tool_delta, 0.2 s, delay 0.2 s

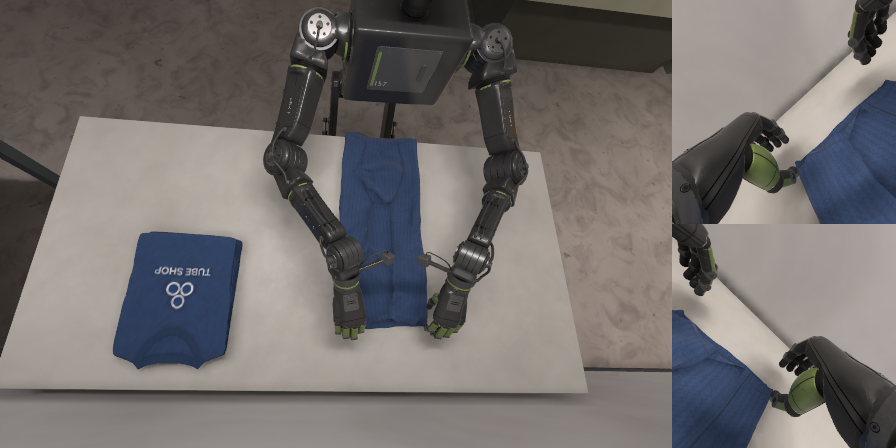R 125 845 21, 3 99 -15, 19 -15 -97, 40, tips 15 22 124, 21 75 125, 4 77 125, -13 76 121, -28 78 109. L 338 852 23, -3 99 -13, 18 13 97, 40, tips 15 -21 124, 21 -75 125, 4 -77 125, -13 -76 122, -27 -78 109. Base. Camera 1740, 9 95 31, 100 -10 0

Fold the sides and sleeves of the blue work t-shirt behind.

R502512533510499505503t500497500i501500500m500499500r500500500l500500500 L504490532489499496502t500503501i500500500m500501500r500500500l500500500
